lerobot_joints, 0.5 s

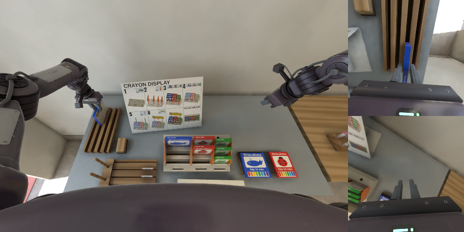R joints 100 80 -105 107 -64 -10 80, 511 -398 291, 39 0 -92, 52 -82 22, 18. L joints 81 32 -127 36 -57 27 -77, 594 433 117, 0 0 -100, 2 100 0, 21. Torso joints 875. Base. Head 0 57. Camera 126 0 772, 54 0 -84, 0 -100 0
{"right_j1.pos": 100.0, "right_j2.pos": 80.5, "right_j3.pos": -105.0, "right_j4.pos": 107.0, "right_j5.pos": -63.8, "right_j6.pos": -9.8, "right_j7.pos": 79.9, "right_grip.pos": 17, "left_j1.pos": 81.4, "left_j2.pos": 32.4, "left_j3.pos": -126.7, "left_j4.pos": 36.0, "left_j5.pos": -56.6, "left_j6.pos": 26.9, "left_j7.pos": -76.8, "left_grip.pos": 19, "t1.pos": 875.0, "forward.pos": 0.0, "left.pos": 0.0, "turn_left.pos": 0.0, "pan.pos": 0.1, "tilt.pos": 57.2}

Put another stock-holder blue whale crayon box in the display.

{"right_j1.pos": 100.0, "right_j2.pos": 80.6, "right_j3.pos": -105.0, "right_j4.pos": 107.1, "right_j5.pos": -63.8, "right_j6.pos": -9.9, "right_j7.pos": 79.9, "right_grip.pos": 17, "left_j1.pos": 84.8, "left_j2.pos": 35.0, "left_j3.pos": -125.6, "left_j4.pos": 41.0, "left_j5.pos": -59.0, "left_j6.pos": 24.7, "left_j7.pos": -76.3, "left_grip.pos": 0, "t1.pos": 875.1, "forward.pos": 0.0, "left.pos": 0.1, "turn_left.pos": 0.0, "pan.pos": 0.1, "tilt.pos": 57.2}
